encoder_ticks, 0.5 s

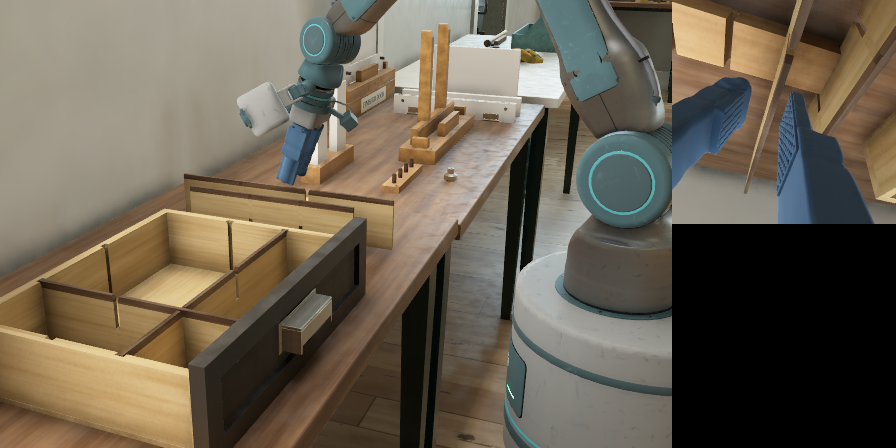R joints 28 24 109 10 29 -22, 554 -255 922, 31 -7 -95, 24 97 0, 26. Torso joints 103. Base. Camera 278 1040 1328, 14 -93 -35, -99 -15 0
2367,2320,3286,2158,2383,1798,26,103,0,0,2048

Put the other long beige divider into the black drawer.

2366,2375,3276,2174,2335,1780,26,103,0,0,2048
